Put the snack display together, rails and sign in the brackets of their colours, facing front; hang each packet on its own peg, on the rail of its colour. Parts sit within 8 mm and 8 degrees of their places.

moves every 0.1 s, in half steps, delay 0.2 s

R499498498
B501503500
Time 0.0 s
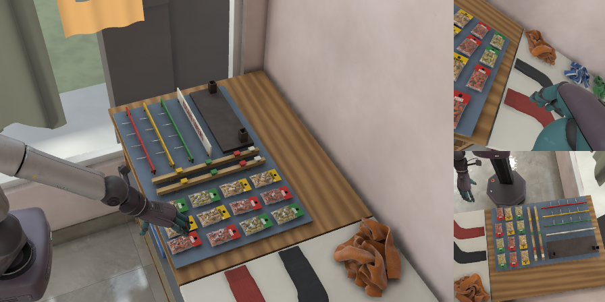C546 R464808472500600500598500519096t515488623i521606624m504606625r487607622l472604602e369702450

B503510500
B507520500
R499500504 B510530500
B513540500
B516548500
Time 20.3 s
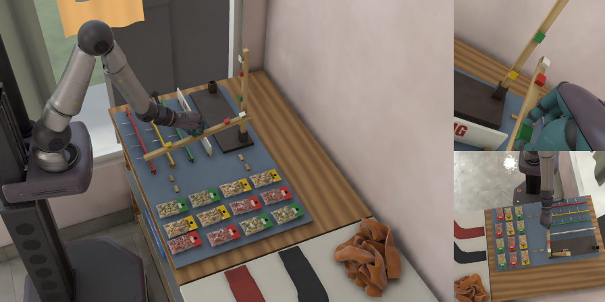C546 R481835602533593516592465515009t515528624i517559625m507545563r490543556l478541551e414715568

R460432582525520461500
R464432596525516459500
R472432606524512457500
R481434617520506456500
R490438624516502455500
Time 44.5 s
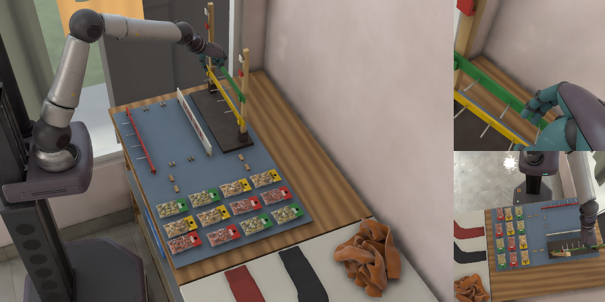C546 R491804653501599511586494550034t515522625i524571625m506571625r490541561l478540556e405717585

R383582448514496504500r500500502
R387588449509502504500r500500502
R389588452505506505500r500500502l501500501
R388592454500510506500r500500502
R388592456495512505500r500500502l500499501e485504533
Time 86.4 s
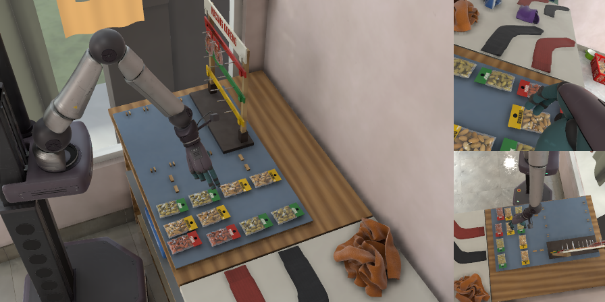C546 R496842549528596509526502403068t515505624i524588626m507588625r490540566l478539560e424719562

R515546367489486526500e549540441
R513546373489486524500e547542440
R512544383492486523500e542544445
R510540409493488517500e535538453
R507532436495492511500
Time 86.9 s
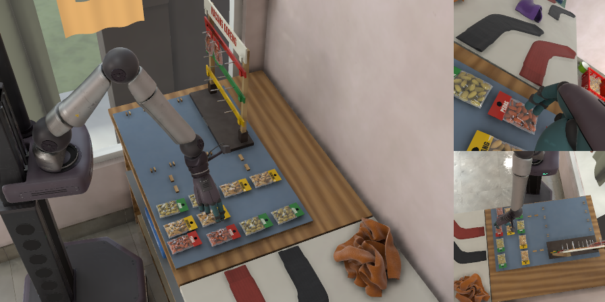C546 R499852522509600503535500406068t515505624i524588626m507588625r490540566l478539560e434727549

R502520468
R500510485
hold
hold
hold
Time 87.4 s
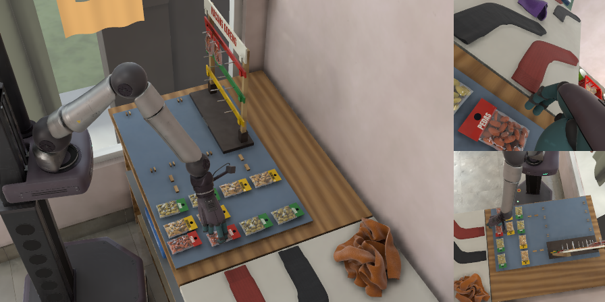C546 R500858508500600500540500408068t515505624i524588626m507588625r490540566l478539560e439732543

hold
hold
hold
hold
hold
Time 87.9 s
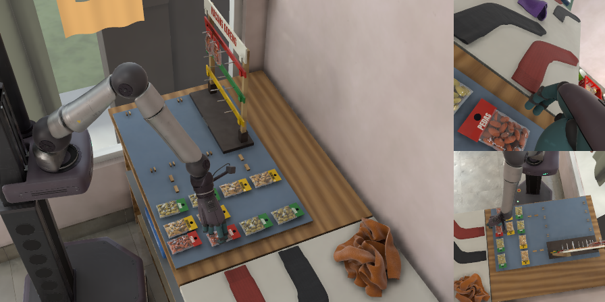C546 R500858508500600500540500408068t515505624i524588626m507588625r490540566l478539560e439733543

R499518502t500505500i500497500m500495500
R501536504
R501550504t500505500i500497500m500495500
R499550502t500505500i500496500m500495500
R498534499m500495500
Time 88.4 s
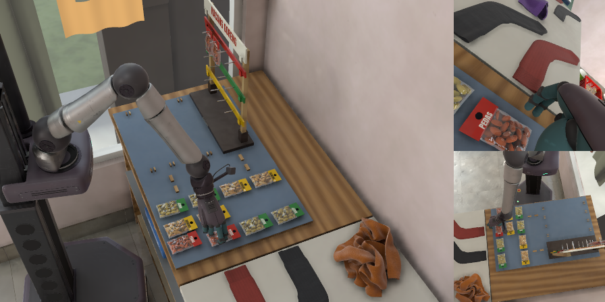C546 R500861509500600500540500408062t515509624i524586626m507584625r490540566l478539560e441734543

R496518499t500504500i500496500m500495500
Rt500504500i500496500m500495500
Rt500504500i500496500m500495500
R498500499500498500500t500499500i500495500m499500500
Ri500495500m500501500
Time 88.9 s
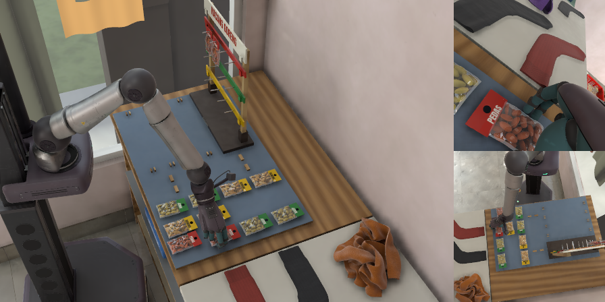C546 R501867509500600500540500408050t515514624i524581626m507577625r490540566l478539560e444739545

Ri500494500
Rt500504500i500498500m500498500
Rt501509499i500498499m500495499r500501498l501501498
Rr500500497
R498496499t500509499i499496499m500496499r500500497l501500497
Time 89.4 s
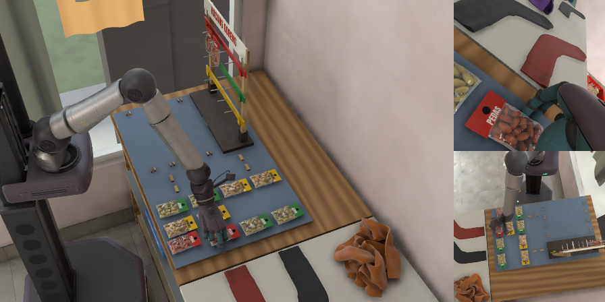C546 R500868509500600500541500409048t515513624i524575626m506577625r490540566l478539560e444739545

R498492499t500507499i499495499r500500497l500500498
R498478499r500500497l500500498
R498466506r500500497l500500498
R494450530502498494500
R491440558503496488500r500501497l500501498
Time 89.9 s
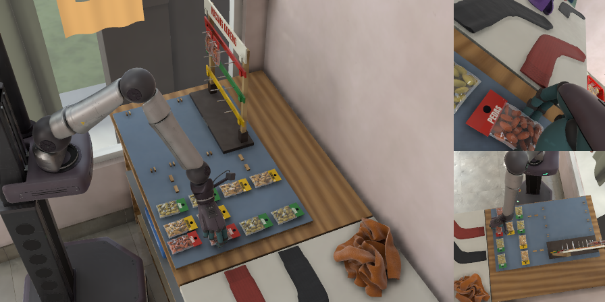C546 R500867509500600500541500409045t515516624i523575625m506575625r490540562l479540556e444738545

R487434590505496481500e451444559
R484434607506496477500e444444570
R483436620509494475500r500501499l500501499e440446571
R482436622511494476500e438450562
R482438622511496474500
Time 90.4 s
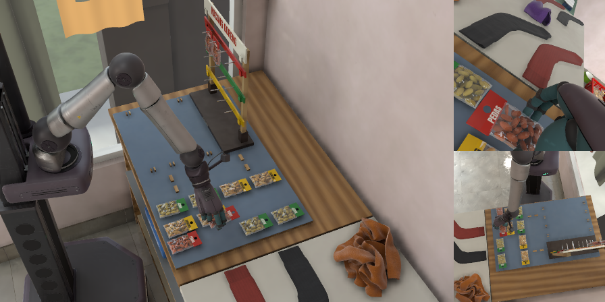C546 R499855521509600502543498410044t515516624i523575625m506575625r490541558l478541553e436728552

R484438622513496474500
R484440624513498473500
R484440624516498471500
R484442622516498469500
R484442622516500469500
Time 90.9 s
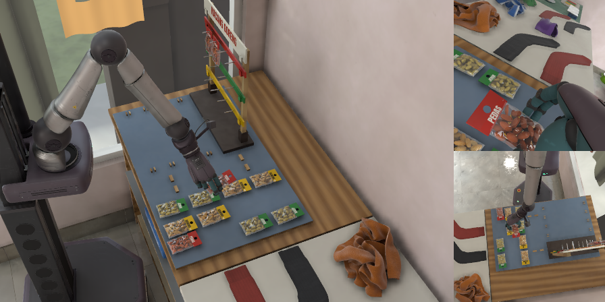C546 R497842547527596511545497411044t515516624i523575625m506575625r490542558l478541553e423719563

R484442622516500469500
R484442622517502467500
R482442622517502465500
R482442622520502464500
R482442622520504462500
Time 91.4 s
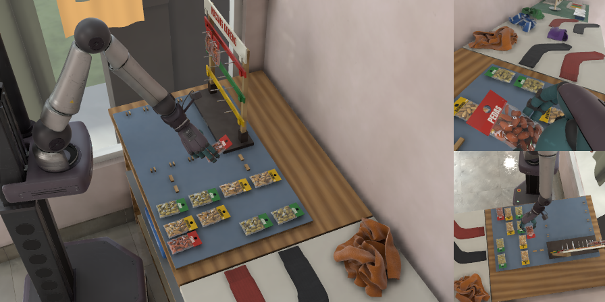C546 R495830573547586521545497411044t515516624i523575625m506575625r490542558l478541553e412714569

R484442622520504462500
R484442624521504460500
R484444624521504460500
R484444624521504460500
R482446622519504460500
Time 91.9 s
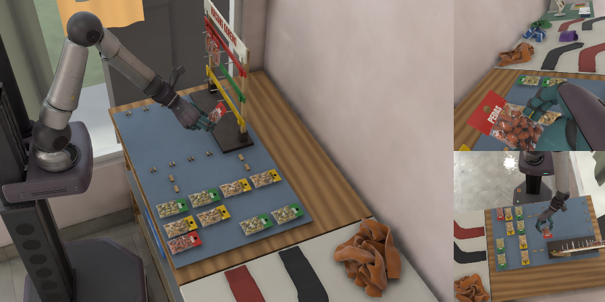C546 R492817599568567530542498409044t515516624i523575625m506575625r490542558l478541553e406713576

R484446622520502458500
R486448623520502458500e489536572
R490450617519500460500
R492454608518500463500
R498464584513500473500
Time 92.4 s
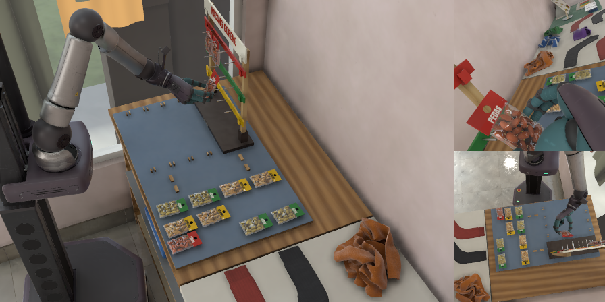C546 R490805625584540536539499408044t515516624i523575625m506575625r490542558l478541553e404718588

R503476559510500480500
R504486532
hold
Ri500497500m500496499r500501499
hold
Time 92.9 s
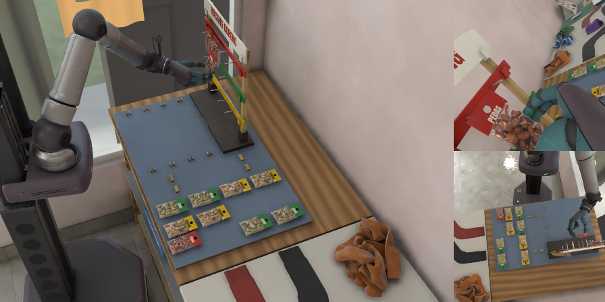C546 R490798643590520538539500408044t515516624i523575625m506575625r490542558l478541553e403725598

hold
hold
hold
R497498495
hold
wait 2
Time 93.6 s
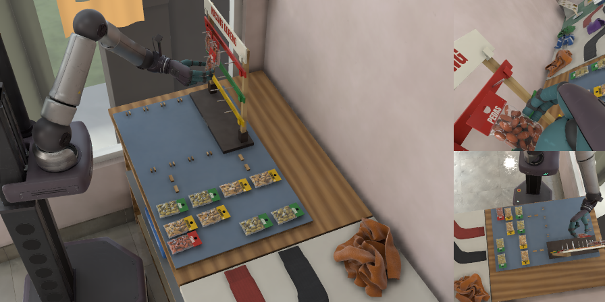C546 R490798643590519538539500408044t515516624i524575625m506575625r490543557l478541552e403725598

R512498501499500496500
R525500507500500494500
R536500512
R538502514
R540502515501500498500
R538504512
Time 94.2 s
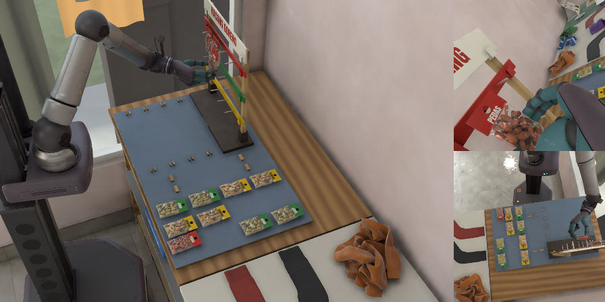C546 R493798644591517538539499408044t515516624i524575625m506575625r490543557l478541552e405727600

R527504509
hold
hold
hold
Rt500505500i500498500m500498500
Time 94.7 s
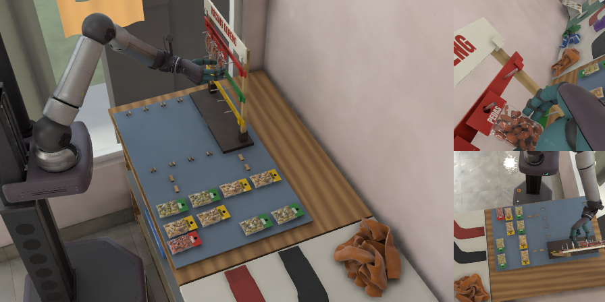C546 R500799647591517538539499408044t515516624i524575625m506575625r490543557l478541552e408731602

R497500495t500502500i500499500m500499500
R480498489t500499500i500501500m500501500
R462498478499502502500t500497500i500503500m500503500
R448506453497504510500t500495500i500505500m500505500
R447516426494508521500t500490500i500512500m500512500r500500503l500500502
R457528397491514533500t500492500r500500504l501498505
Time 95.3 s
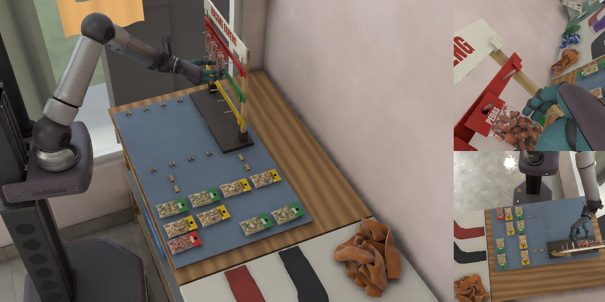C546 R498799646591517538539499408047t515515624i524576625m506576625r490543557l478541552e407730601

R465536381489516541500r500499503
R474542373488518544500r500499502l500500503
R476544374488518546500r500498504l500500502
R479546370487518548500
R479546370487518548500r500499503
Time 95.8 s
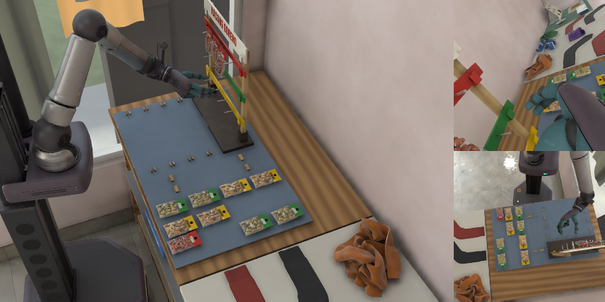C546 R489806626588538529531501405068t515505624i524588625m506588625r490542561l479540557e405721591

R477548368487516548500r500500502l500499501
R478548366487514548500
R478550364488512546500
R481550362488510546500e508486455
R480550364486508544500
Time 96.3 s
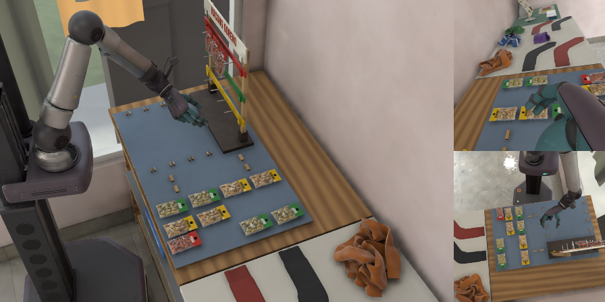C546 R485817599572568514519500402068t515505624i524588625m506588625r490540566l478539559e406714578

R481552362486504544500
R478552364486500544500
R479550362489498543500
R477550361489494543500
R477550359489492541500
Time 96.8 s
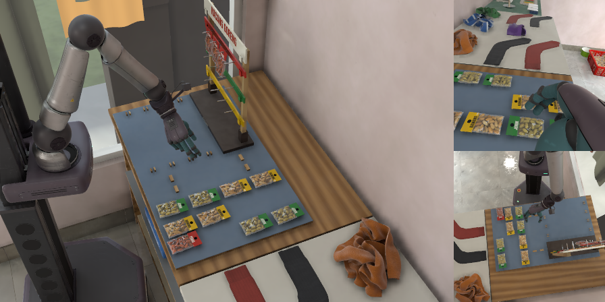C546 R480829571548588504515496401068t515505624i524588625m506588625r490540566l478539559e409712569

R477550359489490541500
R479550362492486539500
R479550362492484539500
R479552362492482539500
R479554360492482537500
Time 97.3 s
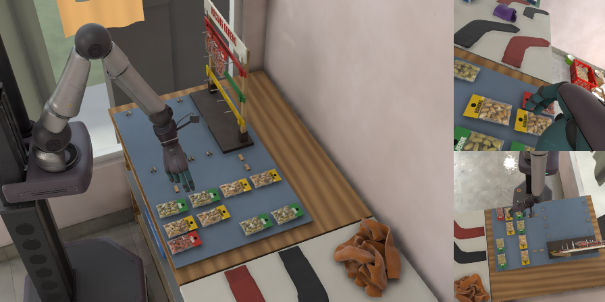C546 R475840543520598499523494403068t515505624i524588625m506588625r490540566l478539559e415714560

R481554362492482537500
R483554369493482535500
R484554382494482531500e555544455
R487548408496486524500e549542465
R490540435497490518500e539536477
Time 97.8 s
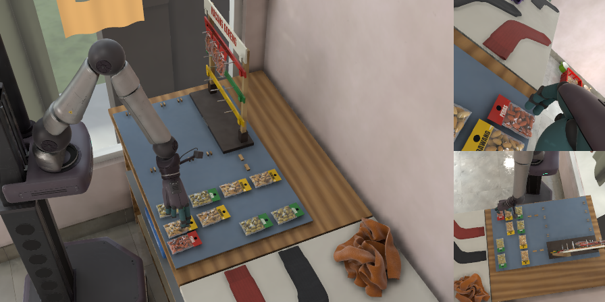C546 R470851514493600494536497407068t515505624i524588625m506588625r490540566l478539559e426719549

R495524465e524522486
R498512485
hold
hold
hold
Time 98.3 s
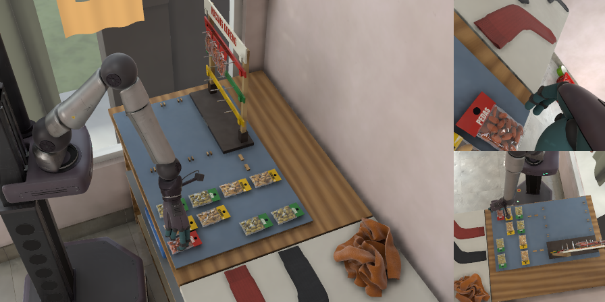C546 R469858501481598491543500410068t515505624i524588625m506588625r490540566l478539559e433726544

hold
hold
R498500501
hold
hold
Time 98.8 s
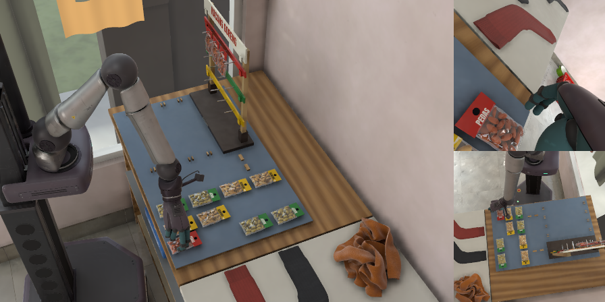C546 R469858501481598491543500410068t515505624i524588625m506588625r490540566l478539559e433726544

hold
hold
R509512496
R519524493
R521536491
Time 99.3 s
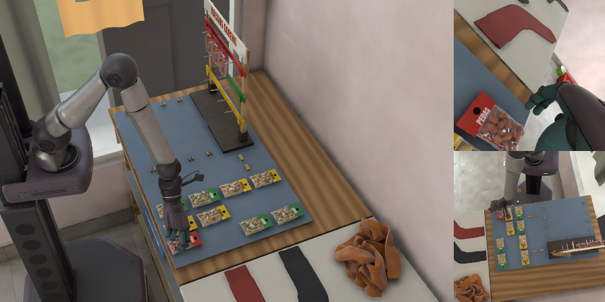C546 R468859501481598491543500410068t515505624i524588625m506588625r490540566l478539559e433726544

R515536491
R509528488
R508518484
R511512476
R509508475
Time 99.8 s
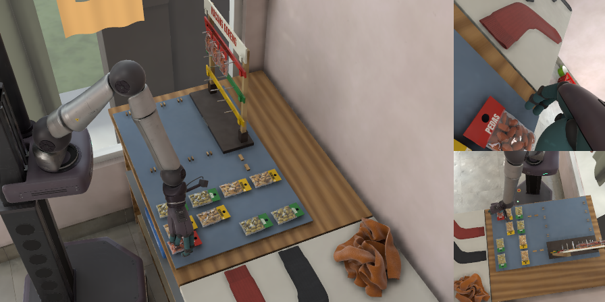C546 R472865500481598491543500410068t515505624i524588625m506588625r490540566l478539559e439731543

R504496486
R494484500t501504501
R485470509t502505501
R478464511
R481470507t501500500
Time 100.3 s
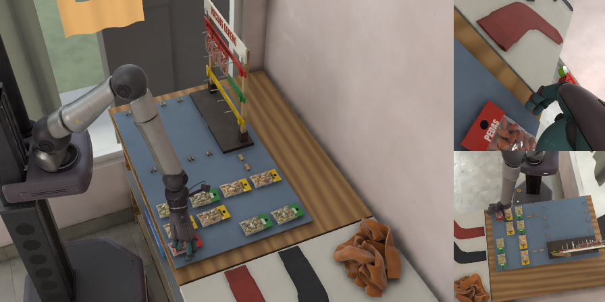C546 R473865496481598492543501410070t514504624i524588625m506588625r490540566l478539559e439732541

Rt500499500
hold
hold
hold
hold
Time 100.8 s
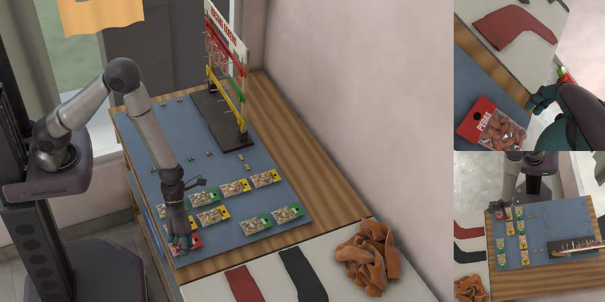C546 R471860498481598491543500410068t515506625i524588625m506588625r490540566l478539559e435728542

hold
hold
hold
hold
hold
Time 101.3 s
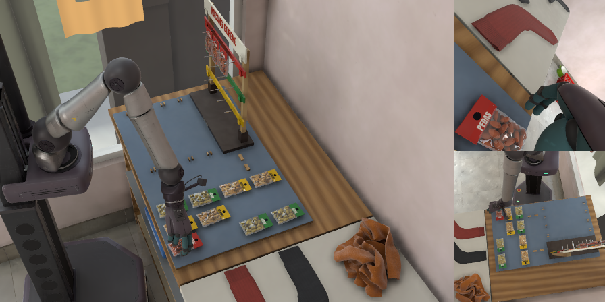C546 R471860498481598491543500410068t515505625i524588625m506588625r490540566l478539559e435728542

hold
hold
hold
R495490503501498498500t500502500i500498500m500498500
R494484507501496498500t500505500i500497500m500497500l501500500
